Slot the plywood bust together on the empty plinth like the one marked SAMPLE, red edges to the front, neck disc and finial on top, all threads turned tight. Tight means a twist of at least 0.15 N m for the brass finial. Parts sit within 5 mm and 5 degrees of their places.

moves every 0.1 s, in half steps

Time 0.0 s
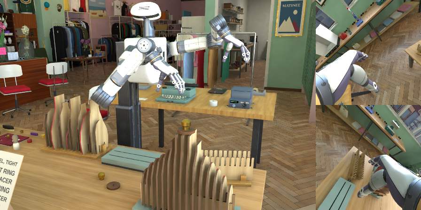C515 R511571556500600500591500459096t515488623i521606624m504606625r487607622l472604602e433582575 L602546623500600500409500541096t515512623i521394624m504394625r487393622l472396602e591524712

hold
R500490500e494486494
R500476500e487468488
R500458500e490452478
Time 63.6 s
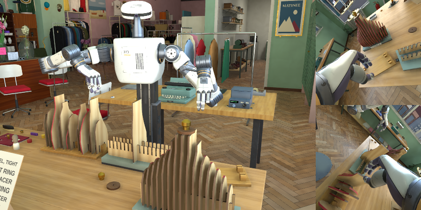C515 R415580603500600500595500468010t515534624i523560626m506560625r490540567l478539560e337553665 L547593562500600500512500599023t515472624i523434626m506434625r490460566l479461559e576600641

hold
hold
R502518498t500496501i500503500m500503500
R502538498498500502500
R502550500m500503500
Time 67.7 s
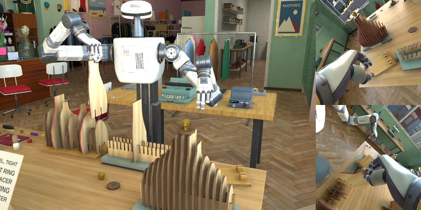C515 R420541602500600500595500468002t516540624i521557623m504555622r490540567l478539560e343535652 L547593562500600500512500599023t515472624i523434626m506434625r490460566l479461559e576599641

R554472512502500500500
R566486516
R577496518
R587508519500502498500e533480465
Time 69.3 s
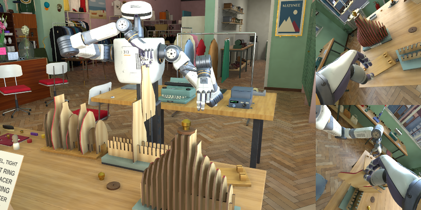C515 R485549602501600502594500465001t516540624i521557623m504555622r490540567l478539560e384525621 L547593562500600500512500599023t515472624i523434626m506434625r490460566l479461559e577600641

R552510440498502496500
R540512437
R526514435500502498500
R508518436500502498500
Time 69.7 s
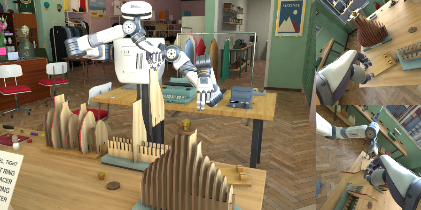C515 R494551590502600502593499464001t516540624i521557623m504555622r490540567l478539560e394527617 L547593562500600500512500599023t515472624i523434626m506434625r490460566l479461559e577600641

R494520436e508518496
R482522442498500496500e498516498
R472524445
R464528447
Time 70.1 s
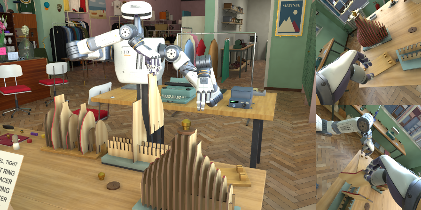C515 R491556578504600502593497464001t516540624i521557623m504555622r490540567l478539560e394531616 L547593562500600500512500599023t515472624i523434626m506434625r490460566l479461559e576600641

R461528449
R461528455
R463526459498500498500
R469520467
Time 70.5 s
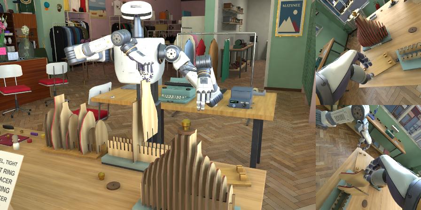C515 R484562569505600502593496464001t516540624i521557623m504555622r490540567l478539560e392536617 L547593562500600500512500599023t515472624i523434626m506434625r490460566l479461559e576600641

R473516471
R481512479
R488508484
R492504492
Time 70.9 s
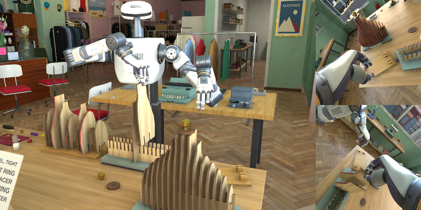C515 R480565564505600501593496464001t516540624i521557623m504555622r490540567l478539560e391539617 L547593562500600500512500599023t515472624i523434626m506434625r490460566l479461559e576600641

R496502496
hold
hold
R500498500
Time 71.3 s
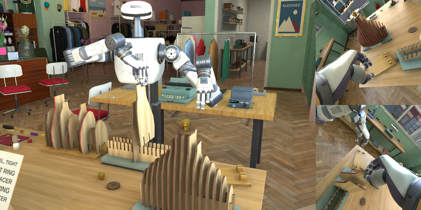C515 R479565563505600501593496464001t516540624i521557623m504555622r490540567l478539560e390539617 L547593562500600500512500599023t515472624i523434626m506434625r490460566l479461559e576600641

hold
hold
hold
hold
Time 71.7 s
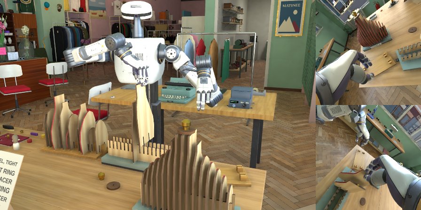C515 R479565563505600501593496464001t516540624i521557623m504555622r490540567l478539560e390539617 L547593562500600500512500599023t515472624i523434626m506434625r490460566l479461559e576600641

hold
hold
hold
R498498500500498504500
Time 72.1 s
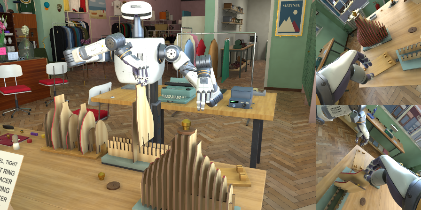C515 R479565563505600501593496464001t516540624i521557623m504555622r490540567l478539560e390539617 L547593562500600500512500599023t515472624i523434626m506434625r490460566l479461559e576600641

R498498502502498506500
R498496502502496506500
R500496502500496508500
R498496502500494510500
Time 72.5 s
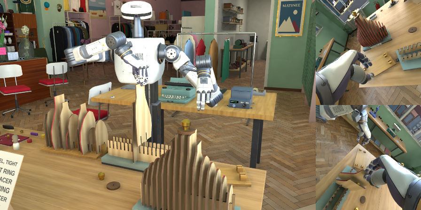C515 R478564563501600502594500466001t516540624i521557623m504555622r490540567l478539560e392537617 L547593562500600500512500599023t515472624i523434626m506434625r490460566l479461559e576600641

R498496502500494510500
R498496500500496508500
R498498500500498506500
R498498500502498504500
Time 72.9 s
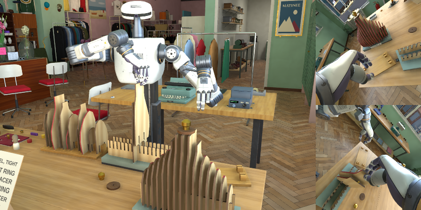C515 R478564564495600502595506469001t516540624i521557623m504555622r490540567l478539560e394535616 L547593562500600500512500599023t515472624i523434626m506434625r490460566l479461559e577600641

hold
hold
hold
hold
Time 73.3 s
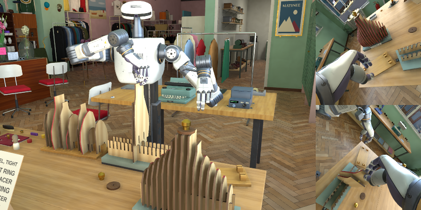C515 R478564564494600503595507469001t516540624i521557623m504555622r490540567l478539560e395535616 L547593562500600500512500599023t515472624i523434626m506434625r490460566l479461559e576600641

hold
hold
hold
hold
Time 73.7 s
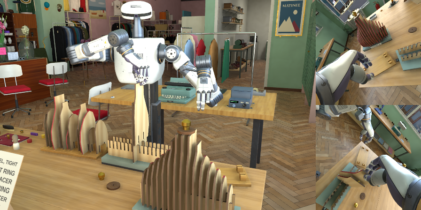C515 R478564564494600503595507469001t516540624i521557623m504555622r490540567l478539560e395535616 L547593562500600500512500599023t515472624i523434626m506434625r490460566l479461559e576600641

hold
hold
R500500500498500498500
hold
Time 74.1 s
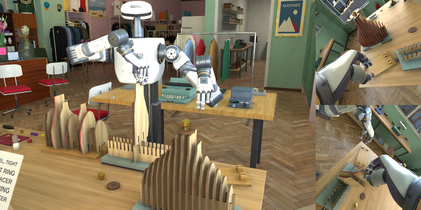C515 R478564564494600502595506469001t516540624i521557623m504555622r490540567l478539560e395535616 L547593562500600500512500599023t515472624i523434626m506434625r490460566l479461559e576600641

R502500502498498496500
R502500502498498494500e490502502
R502500500498498492500
R500498500498500492500
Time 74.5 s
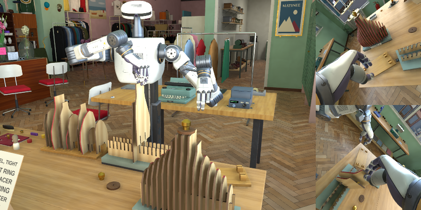C515 R478564564498600501595502470001t516540624i521557623m504555622r490540567l478539560e393536616 L547593562500600500512500599023t515472624i523434626m506434625r490460566l479461559e576600641

R500500500498500494500
R500500500500500496500
R500500500500498498500
hold
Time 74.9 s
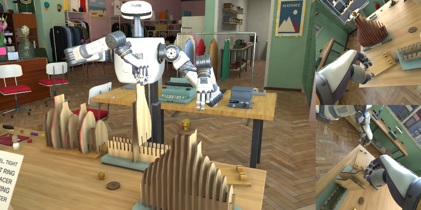C515 R478564564501600500596499471001t516540624i521557623m504555622r490540567l478539560e392537617 L547593562500600500512500599023t515472624i523434626m506434625r490460566l479461559e576600641

hold
hold
hold
hold
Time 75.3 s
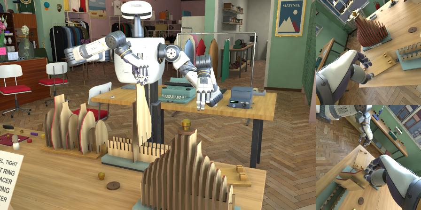C515 R478564564501600500596499471001t516540624i521557623m504555622r490540567l478539560e392537617 L547593562500600500512500599023t515472624i523434626m506434625r490460566l479461559e576600641

hold
hold
hold
R496500502
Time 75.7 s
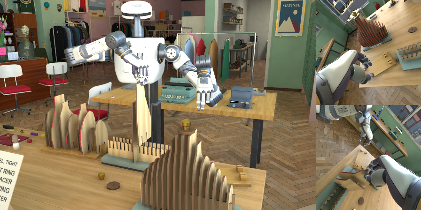C515 R478564564501600500596499471001t516540624i521557623m504555622r490540567l478539560e392537617 L547593562500600500512500599023t515472624i523434626m506434625r490460566l479461559e576600641

R494502502
R490504504500502500500
R492508504
R494518502
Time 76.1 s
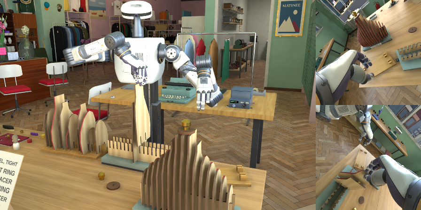C515 R477565564501600500596499470001t516540624i521557623m504555622r490540567l478539560e390538617 L547593562500600500512500599023t515472624i523434626m506434625r490460566l479461559e576600641

R498528500
R502534500
R502536500
R502534500
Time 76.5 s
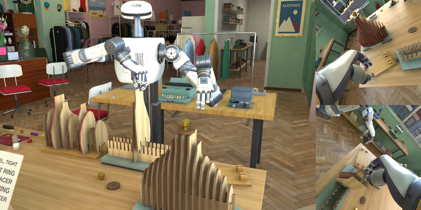C515 R477572564501600500595499470001t516540624i521557623m504555622r490540567l478539560e389542617 L547593562500600500512500599023t515472624i523434626m506434625r490460566l479461559e576600641

R500528500
R500522500
R500518500
R500510500
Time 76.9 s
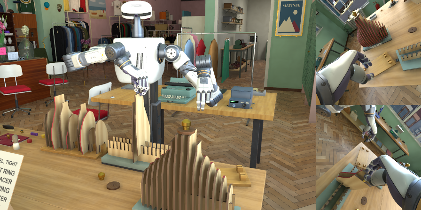C515 R477577564501600500595499470001t516540624i521557623m504555622r490540567l478539560e389545618 L547593562500600500512500599023t515472624i523434626m506434625r490460566l479461559e576600641

hold
hold
hold
R502500500502500506500
R506502498504500512500
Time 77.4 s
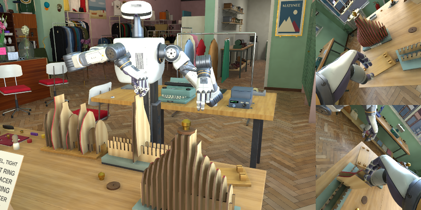C515 R477577564499600501595502470001t516540624i521557623m504555622r490540567l478539560e390545617 L547593562500600500512500599023t515472624i523434626m506434625r490460566l479461559e576600641

R512504498507500522500e542464487
R514508496507500528500e554450486
R514508496509500532500e560444490
R512508496509500530500e566458490
